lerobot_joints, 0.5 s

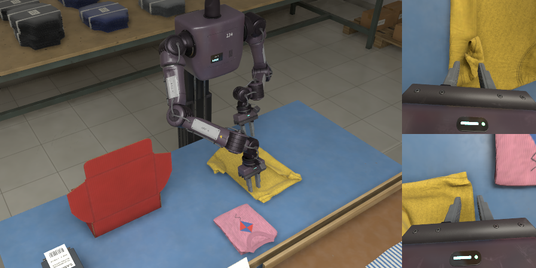R joints 39 20 -35 66 -72 -55 97, 583 -151 57, 21 5 -98, 0 -100 -5, 32. L joints -3 19 -42 121 -57 -93 102, 320 30 91, 34 -1 -94, 0 -100 0, 36. Torso joints 820. Base. Camera 1588 -1091 1350, -67 45 -60, 56 83 -1
{"right_j1.pos": 39.2, "right_j2.pos": 19.8, "right_j3.pos": -35.3, "right_j4.pos": 66.0, "right_j5.pos": -71.8, "right_j6.pos": -55.2, "right_j7.pos": 96.6, "right_grip.pos": 29, "left_j1.pos": -3.0, "left_j2.pos": 18.7, "left_j3.pos": -42.2, "left_j4.pos": 121.0, "left_j5.pos": -56.6, "left_j6.pos": -92.8, "left_j7.pos": 101.8, "left_grip.pos": 33, "t1.pos": 819.8, "forward.pos": 0.0, "left.pos": 0.0, "turn_left.pos": 0.0}

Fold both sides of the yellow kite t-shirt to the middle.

{"right_j1.pos": 39.2, "right_j2.pos": 19.7, "right_j3.pos": -35.3, "right_j4.pos": 65.9, "right_j5.pos": -71.7, "right_j6.pos": -55.1, "right_j7.pos": 96.5, "right_grip.pos": 29, "left_j1.pos": -2.6, "left_j2.pos": 27.7, "left_j3.pos": -40.6, "left_j4.pos": 123.7, "left_j5.pos": -55.8, "left_j6.pos": -76.9, "left_j7.pos": 106.2, "left_grip.pos": 30, "t1.pos": 819.9, "forward.pos": 0.0, "left.pos": 0.0, "turn_left.pos": 0.0}
